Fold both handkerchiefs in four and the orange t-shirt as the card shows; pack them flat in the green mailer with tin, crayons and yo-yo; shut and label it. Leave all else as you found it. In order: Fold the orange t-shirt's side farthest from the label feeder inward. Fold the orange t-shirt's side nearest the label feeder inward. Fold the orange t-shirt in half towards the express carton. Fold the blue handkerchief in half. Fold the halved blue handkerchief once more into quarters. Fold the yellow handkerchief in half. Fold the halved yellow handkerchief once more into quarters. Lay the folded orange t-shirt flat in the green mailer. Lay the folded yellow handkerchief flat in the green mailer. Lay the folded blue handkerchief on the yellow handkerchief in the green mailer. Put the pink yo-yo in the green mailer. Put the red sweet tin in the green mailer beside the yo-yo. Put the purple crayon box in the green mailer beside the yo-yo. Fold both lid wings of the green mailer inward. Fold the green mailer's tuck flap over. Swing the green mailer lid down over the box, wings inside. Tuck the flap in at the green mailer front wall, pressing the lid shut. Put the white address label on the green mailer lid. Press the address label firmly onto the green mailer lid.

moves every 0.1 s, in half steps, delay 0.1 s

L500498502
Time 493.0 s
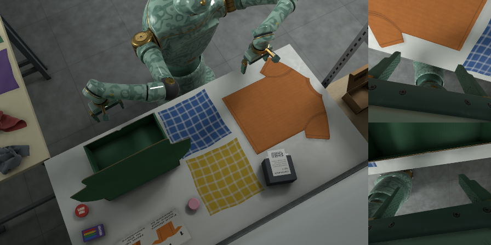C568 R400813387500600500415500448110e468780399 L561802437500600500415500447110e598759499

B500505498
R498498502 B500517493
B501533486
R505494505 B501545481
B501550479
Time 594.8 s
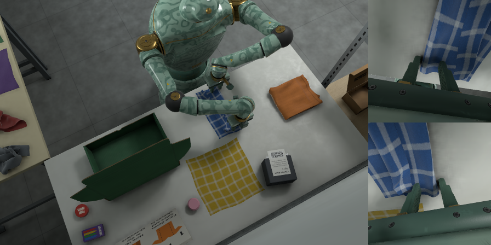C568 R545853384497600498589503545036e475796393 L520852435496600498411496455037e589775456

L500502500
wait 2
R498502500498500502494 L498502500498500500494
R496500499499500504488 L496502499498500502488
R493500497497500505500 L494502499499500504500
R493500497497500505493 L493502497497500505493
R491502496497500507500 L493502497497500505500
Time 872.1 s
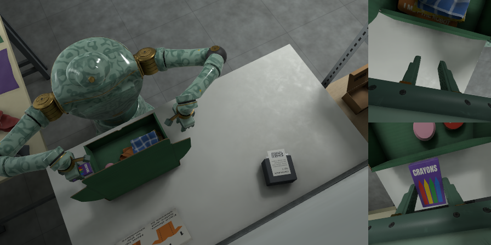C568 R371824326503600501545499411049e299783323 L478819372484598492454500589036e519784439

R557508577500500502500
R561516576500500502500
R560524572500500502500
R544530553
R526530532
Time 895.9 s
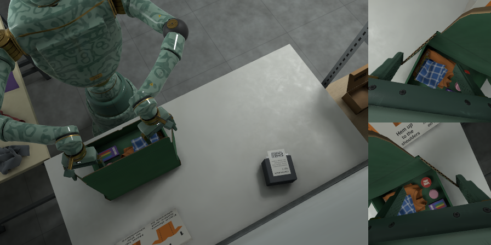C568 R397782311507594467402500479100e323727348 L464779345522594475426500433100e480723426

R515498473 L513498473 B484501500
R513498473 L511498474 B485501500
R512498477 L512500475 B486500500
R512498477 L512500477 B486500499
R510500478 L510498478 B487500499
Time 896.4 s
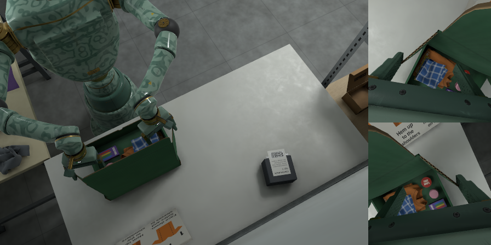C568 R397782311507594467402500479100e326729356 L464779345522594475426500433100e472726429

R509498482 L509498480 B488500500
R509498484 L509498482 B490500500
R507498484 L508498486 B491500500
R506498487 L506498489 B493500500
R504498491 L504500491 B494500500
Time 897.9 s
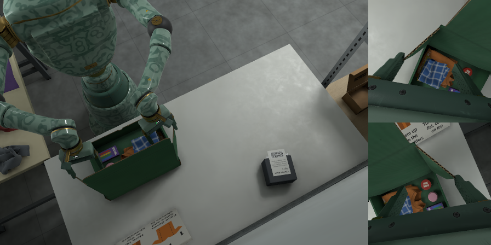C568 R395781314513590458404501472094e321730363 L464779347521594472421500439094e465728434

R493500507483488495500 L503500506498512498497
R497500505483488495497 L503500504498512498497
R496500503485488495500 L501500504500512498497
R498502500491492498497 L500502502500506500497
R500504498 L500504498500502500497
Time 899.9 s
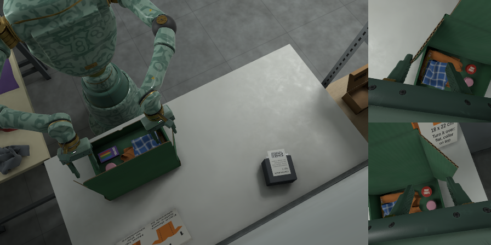C568 R394783314524581446408501461064e312734362 L466782347519593468415500448065e469730436

L498498500500500500497
R500498500500500500497 L500498500500500500497
L498498500500500500497
R500498502498500500497 L498498502500500500497
L498498502500500500497
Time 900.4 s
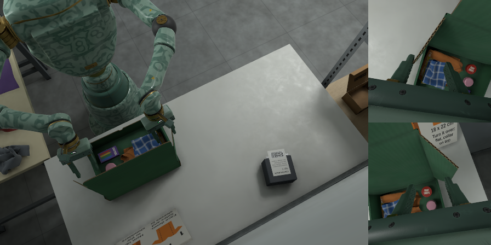C568 R394783314523581446408500461055e311734362 L465782347519593468415500448058e469730436

R498500502500500500497 L500498500500500500497
L500498500500500500497
R498498500500500500497 L498500500500500500497
R500498500 L498500502500500500497
R500498500500500500497 L498500502500500500497
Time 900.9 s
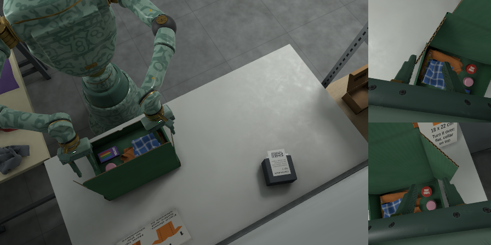C568 R394783314523581446408500461049e311734362 L465781347519593468415500448051e469730436

L500498500500500498497
R498500500500500500497 L500498500500500498497
L498498500500502500497
R500498502500500500497 L498498500500500500497
R500498502 L500498500500500500497
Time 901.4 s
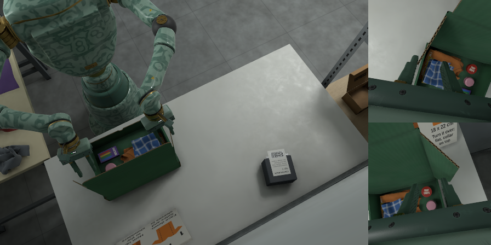C568 R394783314523581446408500461040e311734362 L465781347520593468414500448044e469730436

R500498500500500500497 L500500502500500500497
R498500500 L498500502500500500497
R498500502500500500497 L498500500500500500497
L498498500500500500497
R500498500500500500497 L498498500500500500497
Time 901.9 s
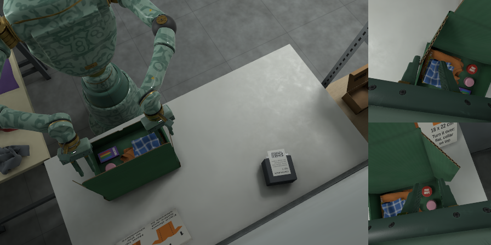C568 R394783314523581446408500461034e312734362 L466782347520593468414500448037e468730436

L500498500500500500497
R500498502500500500497 L500498500500500500497
L498498502500500500497
R498500502500500500497 L498500502500500500497
L498498500500500500497
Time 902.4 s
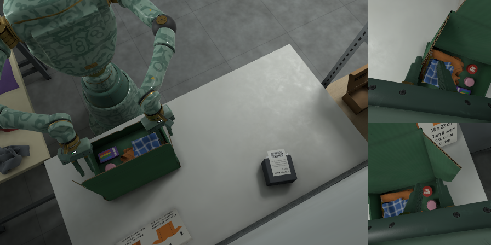C568 R394783314523581446408500461025e312734362 L466782347520593468414500448029e468730436

R498498500500500500497 L498498500500500500497
L498498500498500500497
R500498500500500500497 L500498502498500500497
L500500502500500500497
R500500502500500500497 L498500500500500500497
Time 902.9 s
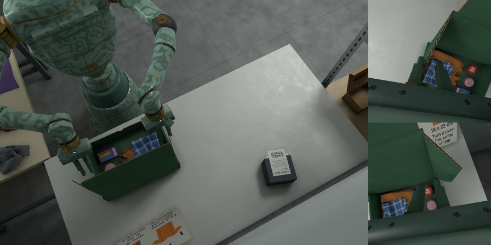C568 R394783314523581446408500461019e312734362 L466781347519593468415500448022e469730437

L498500500500500500497
R498500500500500500497 L498498500500500500497
L498498500500500500497
L498498500500500500497
L498498502500500500497
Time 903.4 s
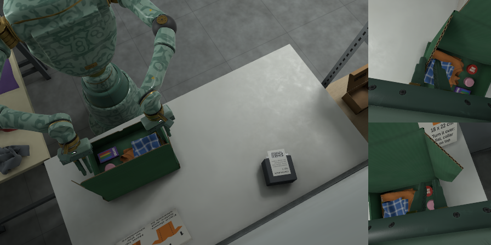C568 R394783314523581446408500461013e312734362 L466781347519593468415500448015e469730436

hold
L500498500
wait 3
R500498502
hold
hold
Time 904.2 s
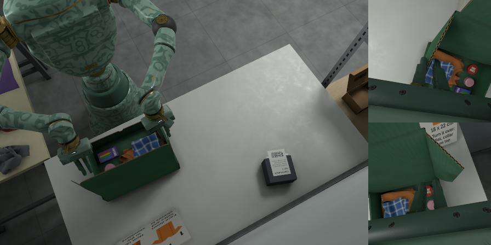C568 R394783314523581446408500461013e312734362 L466781347519593468415500448014e469730436

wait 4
R495488515500500500504 L517500503
R493474530500500500509 L536500510
R495462542500496502500 L537494536
R498456545501488506500 L527488558500504500500
R501458538504480509500 L512488557500516500500
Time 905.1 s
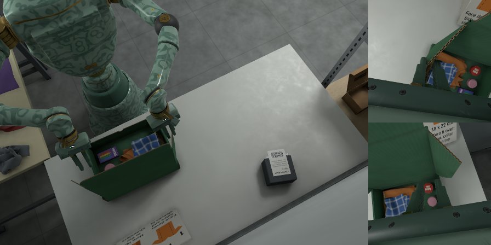C568 R393778319523581447409500459022e310731362 L471781350519593468415500448014e473730440

R503466528504476513500 L502492542500528502500
R504472520507474515500 L498496531502532502500
R505474517507472515504 L498498525502532502500
R505476517504472513500 L498498523500534502500
R507476517504472513500 L498496521500534502500
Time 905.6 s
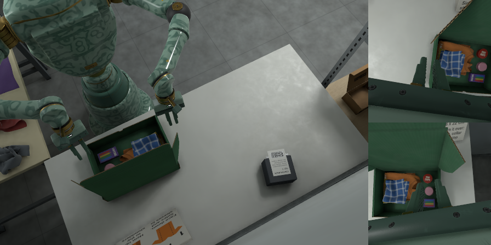C568 R394769327525586456421492439026e309725363 L473779361511593464405499470014e482731452

R506478513507472515500 L497496519500534502500
R504480511507472515500 L499496514500532502500e509502515
R506482511504474513500 L498498513500532502500e509502515
R506480511504474513503 L499498514500534502500
R506482513505472515500 L497498515502534502500
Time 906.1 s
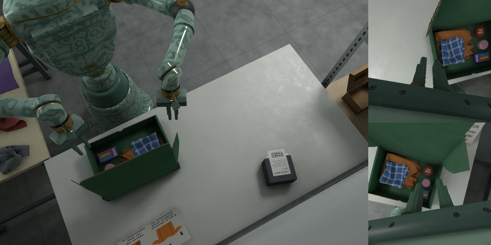C568 R396763330524591467441487420026e313722363 L473778365498593463400498501014e486733458

R508480513505472515500 L498496513500532500500
R506482511505472515500 L498498513500532500500
R508480509504472513500 L496498513500534502500
R508480509504474513500 L496498513500534502500
R508482509504476511503 L496498513498532500486
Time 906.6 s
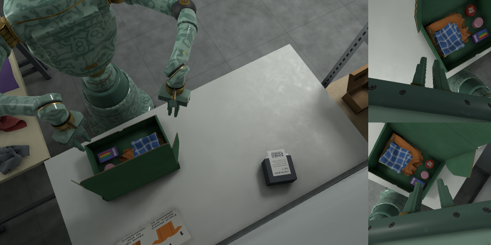C568 R398758333519596477467484407029e320719364 L472778369485593466406497533014e487735460

R508480511506474509500 L497498515494532501500
R508478511507472507500 L497498515492532499500
R510478510507470507500 L497498515490532500500
R510480510505470507500 L494498513490530500500
R510480510505470507500 L496498513492530499500
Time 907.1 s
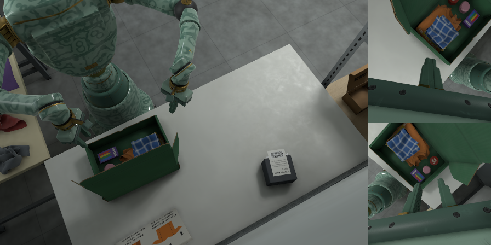C568 R400753336515598488494489401032e327717366 L471778373475591467420500560000e489738463

R510478510507470507503 L497498515492532499500
R510478510507470505500 L496498513490532502500
R510480510505470505500 L496498513490532502500
R510480508505470507500 L496500513492532499500
R512480508505472507500 L496498511492532499500
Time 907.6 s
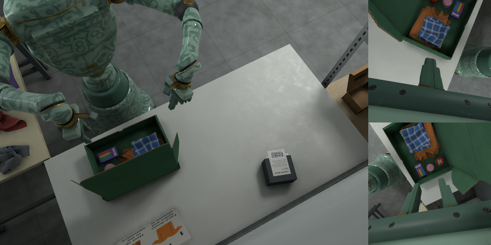C568 R403747338512599498524495403035e335715369 L470778376465588468442506581000e490742466

R510484508505478505500 L496498509492524499500
R505488505503486504500 L497500507494516501500
R500494502502492502500 L497498505498508500500
L498498500
hold
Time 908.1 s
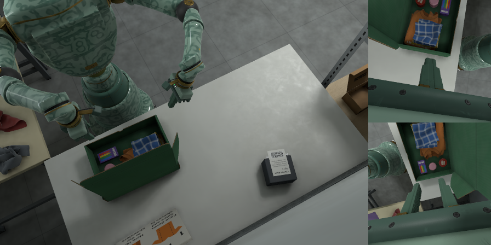C568 R406744339508600504542500409035e344713374 L470778378459586470459511590000e490743466

hold
hold
B502500500
B505500500
R500500500 L500500500 B508500500
B511500500
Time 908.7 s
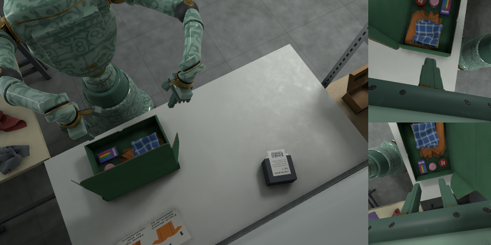C568 R406744339508600504542500409035e344713373 L470777377459586470459512590000e490743465

B514500501
B516500501
B518500500
B520500500
B522500501
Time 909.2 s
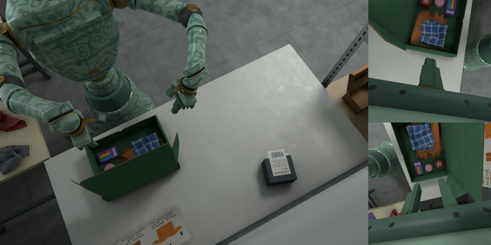C568 R410744332508600504542500409035e348713366 L474778370459586470459511590000e494743458

B523500501
B523499501
B522499500
B521500500
B520500501
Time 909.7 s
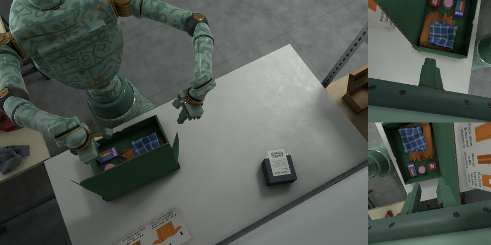C568 R416744320508600504542501409035e354713355 L480778359459586470458511590000e499743448

B519500501
B516500500
B514500500
B511500500
B508500500
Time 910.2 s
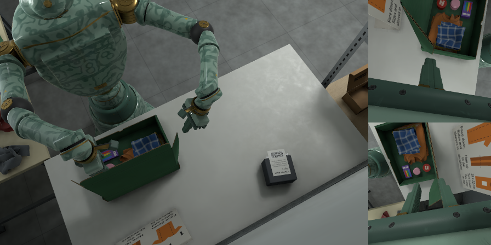C568 R420744312508600504542501409035e358713346 L484778351459586470458511590000e503743439

B505500500
hold
hold
hold
hold
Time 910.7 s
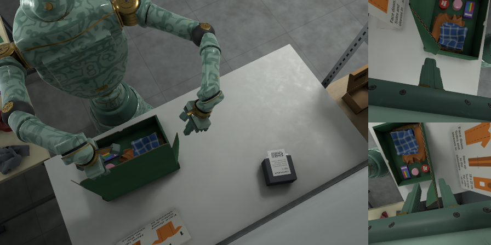C568 R421744310508600504542501409035e360713344 L485778349459586470458511590000e505743437

hold
R505510495500500500495
R509524492502502502484
R509540492
R505548495500500500496
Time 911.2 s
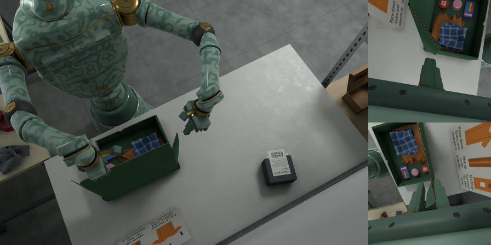C568 R422747309507600505542502409019e362714345 L485778349459586470458511590000e505743437

R500542498500500500500
R498526500
R500512502
hold
hold
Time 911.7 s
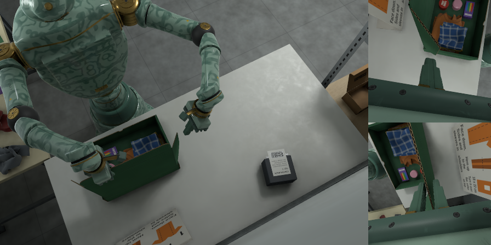C568 R423756308507600505541502409015e360720343 L485778349459586470458511590000e505743437

hold
R498498500500500500496
hold
R500498500500500500497
hold
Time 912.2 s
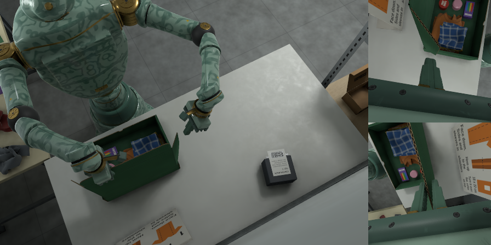C568 R423756308507600505541502409011e360720343 L485778349459586470458511590000e505743437

R498500502500500500497
hold
hold
hold
hold
R498500502493500497500
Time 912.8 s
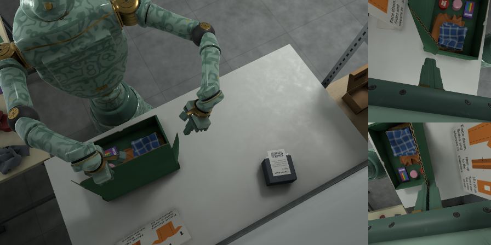C568 R423756308507600506541502409002e360720343 L485778349459586470458511590000e505743437

R497500505487500494500
R496500509480500489500
R494500511473500487500
R494502511469500485500
R494502511467500484500
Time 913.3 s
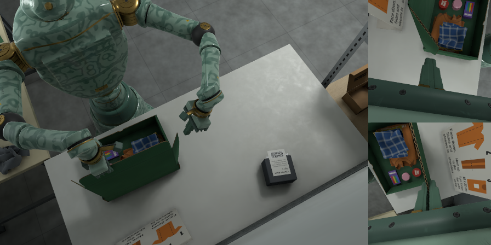C568 R422756310515598488541483410002e349721338 L485778349459586470458511590000e505743437

R494504511467500484500
R496506511467500484500
R496506511465498484500
R496508511465498484500
R496508509465500484500
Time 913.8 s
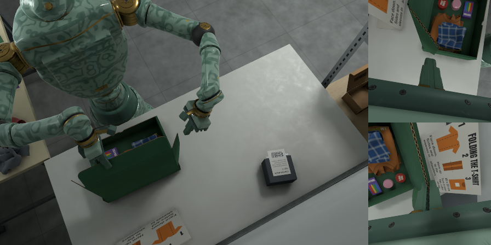C568 R420757314528587459536451421003e336725334 L485778349459586470458511590000e505743437

R498510509465500484500
R498510509467500484500
R497510507467500484500
R498510502467498486500
R500512500469498485500
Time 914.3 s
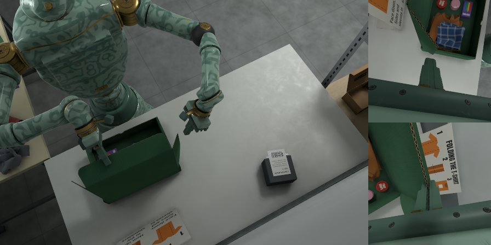C568 R419760316539565435527424440003e330731332 L485778349459586470458511590000e505743437

R502512500469500485500
R502512498469500485500
R502512498469500485500
R501514496469500487500
R501514496469500487500e500530502
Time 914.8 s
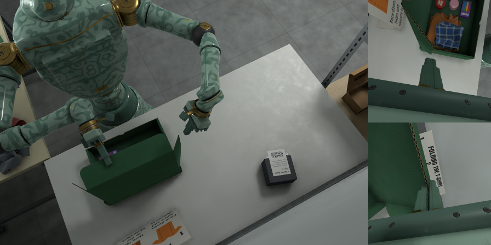C568 R420763316546538420516408465003e328740332 L485778349459586470458511590000e505743437

R501514496471500487500e503528504
R501514494471500487500e503530504
R501514494471500487500e503530504
R501508496482500493500
hold
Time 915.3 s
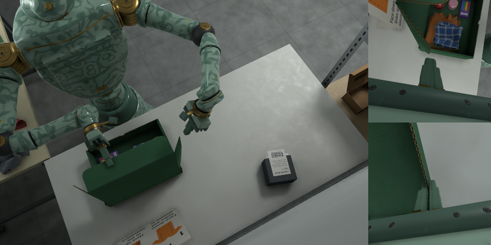C568 R420767315549509414504400492002e329748333 L485778349459586470458511590000e505743437

R500500498500502500500
hold
hold
hold
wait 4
R500504500491500496500
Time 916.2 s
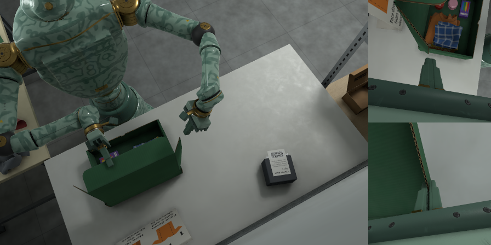C568 R420767315549509413504400492002e329749333 L485778349459586470458511590000e505743437

R500508500484500493500
R500512500476500490500
R500514500469500485500
R500516498467500484500
R500516498467500486500e516528509
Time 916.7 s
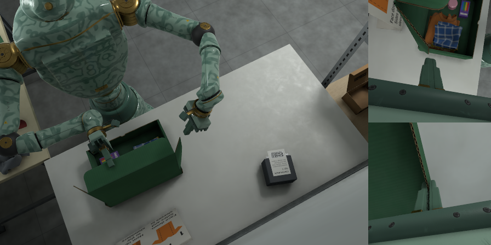C568 R420770315549490413496401509002e330755334 L485778349459586470458511590000e505743437

R500514498467500486500e520526511
R500514498469500485500e521530512
R502514498469500485500e523534514
R503514495467502486500e525534516
R503514493467502486500
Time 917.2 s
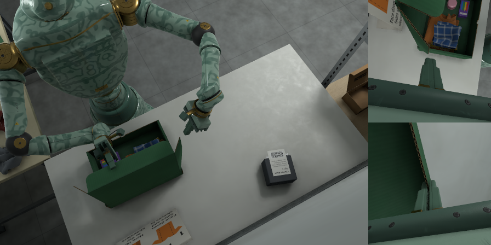C568 R421774314545457422482410539002e335763337 L485778349459586470458511590000e505743437

R503512493469500485500
R503510493469500487500
R503510493471502487500
R501508496476502490500
R502504498482500493500
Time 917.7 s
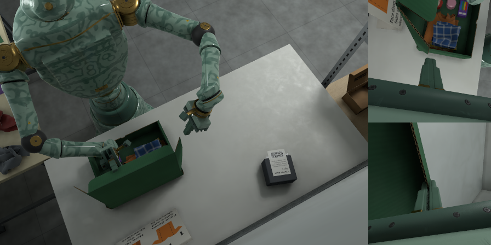C568 R422777311537430439471429564002e343773343 L485778349459586470458511590000e505743437

R502502498
hold
hold
hold
hold
R500502498489500496500
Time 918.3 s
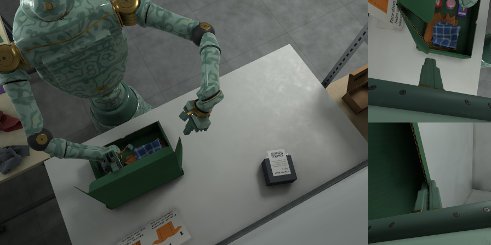C568 R422778311535424445468435569002e346775346 L485778349459586470458511590000e505743437

R501504494480500491500
R503504493480502489500
R503504495482502493500
hold
hold
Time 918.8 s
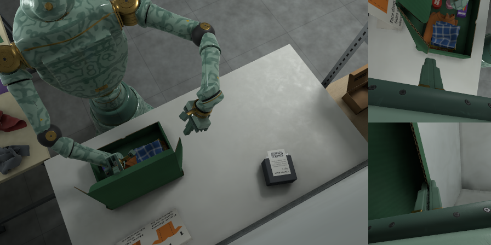C568 R423779309530415456465447577002e353780352 L485778349459586470458511590000e505743437

R498496502507500503500
R499494504513500506500
R497492507522502510500
R495490507529502513500e460462461
R495488505531500515500
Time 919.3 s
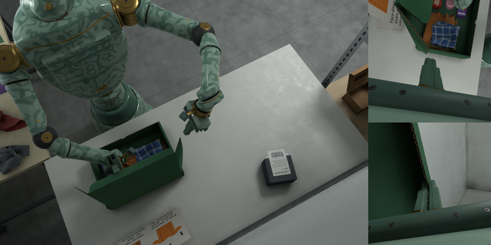C568 R422778310533422447468438571002e348777347 L485778349459586470458511590000e505743437

R496486503531500515500
R498486502531500513500
R498486502529500513500
R498486502529500513500
R498484500531500513500e479462484
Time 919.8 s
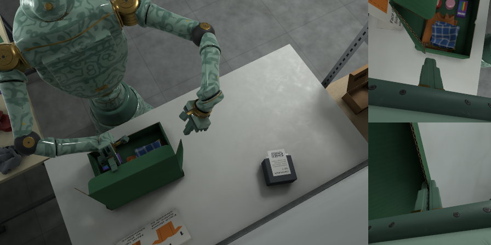C568 R422775311543448426479415548002e338766339 L485778349459586470458511590000e505743437

R498484500531500515500
R498484502531500513500
R498486502526500511500
R498486502522500510500
R498490502516500507500
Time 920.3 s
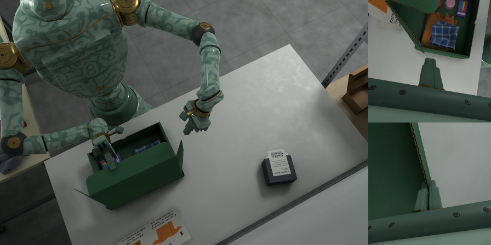C568 R422771312548479415491402520002e332757335 L485778349459586470458511590000e505743437

R498494500509498502500
R498496500
R500498500500500500500
R500498500
hold
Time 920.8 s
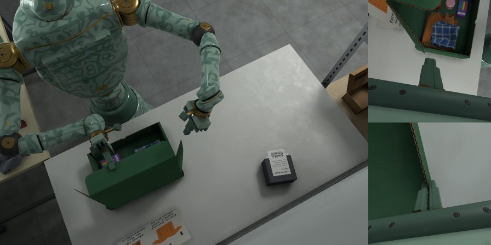C568 R421770312549488414495401511002e331755334 L485778349459586470458511590000e505743437

hold
R500498502500500500534
Re504494497
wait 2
R498500500500500500523
R498500500
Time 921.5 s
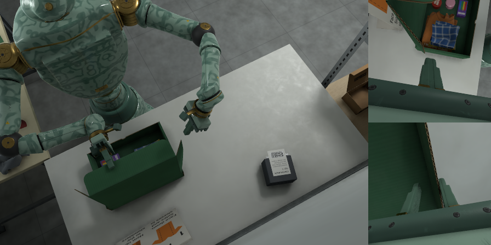C568 R422770312549488414495401511036e331754334 L485778349459586470458511590000e505743437

hold
hold
hold
hold
R496490509500500500506 L496498503502496500500
